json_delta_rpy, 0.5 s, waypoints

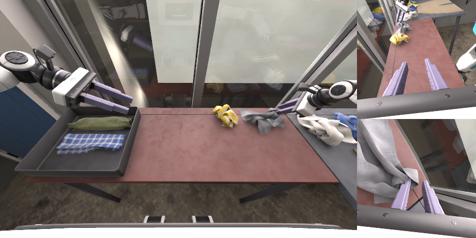R 603 -540 834, 53 2 -85, 68 -61 41, 29. L 453 176 1007, 0 -87 -50, -100 0 0, 44. Base. Head 0 49. Camera 148 0 1280, 66 0 -75, 0 -100 0

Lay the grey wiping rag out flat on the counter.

{"right": {"position": {"x": 0.3, "y": 2.1, "z": -4.4}, "grip": 0.14}, "left": {"position": {"x": 0.1, "y": -0.2, "z": -0.1}}, "base": {"forward": 0.0, "left": 0.1, "turn_left": 0.0}}
